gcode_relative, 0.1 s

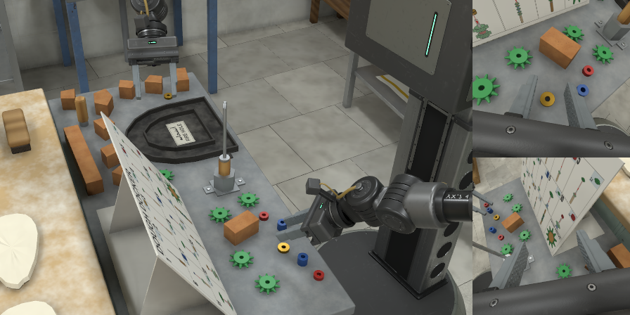R 623 -226 247, 32 70 -64, 91 -41 0, 66. L 510 124 69, 43 -63 -65, -82 -57 -1, 38. Base. Camera 1104 833 985, -43 -65 -62, -84 54 2

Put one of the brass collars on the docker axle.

G4 P0
